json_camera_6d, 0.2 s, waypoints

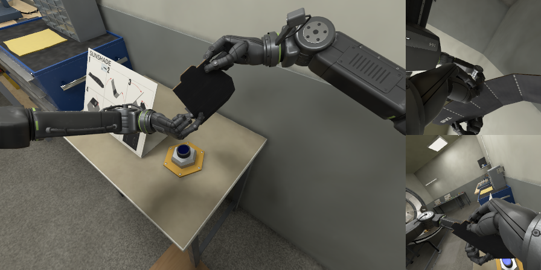R 10 -140 399, -78 62 -9, -58 -67 47, 0, tips 13 37 104, 20 45 105, 5 45 105, -8 34 53, -18 33 48. L -11 -49 505, 86 -50 5, -46 -74 49, 0, tips 12 -35 104, 20 -42 106, 5 -43 105, -9 -36 47, -18 -35 43. Base. Head 3 49. Camera 646, 0 -66 -75
{"right": {"position": [0.010, -0.140, 0.399], "rotation": [-0.230, -0.418, -0.879, -0.580, -0.666, 0.469], "gripper": 0.000, "thumb": [0.013, 0.037, 0.104], "index": [0.020, 0.045, 0.105], "middle": [0.005, 0.045, 0.105], "ring": [-0.008, 0.034, 0.053], "little": [-0.018, 0.033, 0.048]}, "left": {"position": [-0.011, -0.049, 0.505], "rotation": [0.214, 0.448, 0.868, -0.457, -0.739, 0.495], "gripper": 0.000, "thumb": [0.012, -0.035, 0.104], "index": [0.020, -0.042, 0.106], "middle": [0.005, -0.043, 0.105], "ring": [-0.009, -0.036, 0.047], "little": [-0.018, -0.035, 0.043]}, "base": [0.000, 0.000, 0.000], "head": [0.051, 0.851]}

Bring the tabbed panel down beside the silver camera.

{"right": {"position": [0.010, -0.139, 0.399], "rotation": [-0.230, -0.418, -0.879, -0.580, -0.666, 0.469], "gripper": 0.000, "thumb": [0.019, 0.071, 0.082], "index": [0.015, 0.026, 0.095], "middle": [0.004, 0.029, 0.095], "ring": [-0.008, 0.034, 0.051], "little": [-0.017, 0.033, 0.047]}, "left": {"position": [-0.011, -0.049, 0.505], "rotation": [0.213, 0.448, 0.868, -0.457, -0.740, 0.494], "gripper": 0.000, "thumb": [0.019, -0.068, 0.083], "index": [0.014, -0.023, 0.095], "middle": [0.004, -0.026, 0.095], "ring": [-0.009, -0.036, 0.047], "little": [-0.018, -0.035, 0.043]}, "base": [0.000, 0.000, 0.000], "head": [0.051, 0.851]}
